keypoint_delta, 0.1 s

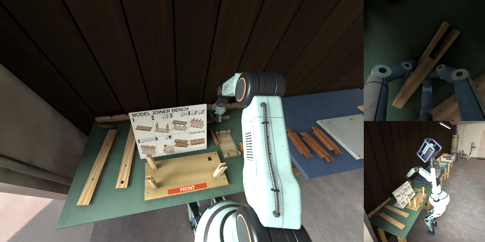R 246 693 566, -1 100 0, -23 0 97, 14, tips 0 -22 146, 5 10 141, -6 10 142. Base. Head -10 52. Camera 709, 0 79 62, 100 0 0

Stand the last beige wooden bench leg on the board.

R500499500497500513503500487t500529484i481482483m514479486 B500500500
